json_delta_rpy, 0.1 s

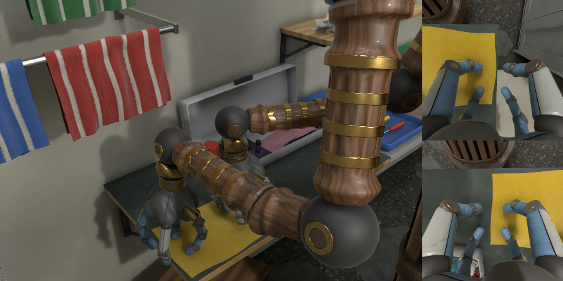R 390 185 802, 0 -13 -99, 71 70 -9, 69, tips 0 -45 179, 44 0 178, -1 44 178, -45 0 179. L 394 421 802, 0 13 -99, -71 70 9, 70, tips 0 45 179, 45 0 178, 0 -44 178, -44 0 179. Base. Camera -262 750 1541, 70 -50 -52, -60 -80 -5

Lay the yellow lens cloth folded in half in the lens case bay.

{"right": {"position": {"x": 0.5, "y": 1.0, "z": -0.1}, "thumb": {"thumb_x": 0.0, "thumb_y": 2.1, "thumb_z": 0.0}, "index": {"index_x": -2.1, "index_y": 0.0, "index_z": -0.9}, "middle": {"middle_x": 0.0, "middle_y": -3.0, "middle_z": -1.0}, "ring": {"ring_x": 3.4, "ring_y": 0.0, "ring_z": -0.1}}, "left": {"position": {"x": 0.1, "y": -0.1, "z": -1.0}, "grip": 0.34, "thumb": {"thumb_x": 0.0, "thumb_y": -3.1, "thumb_z": 0.0}, "index": {"index_x": -2.2, "index_y": -0.7, "index_z": 0.8}, "middle": {"middle_x": 0.0, "middle_y": 3.1, "middle_z": 0.2}, "ring": {"ring_x": 2.1, "ring_y": 0.0, "ring_z": 1.0}}}
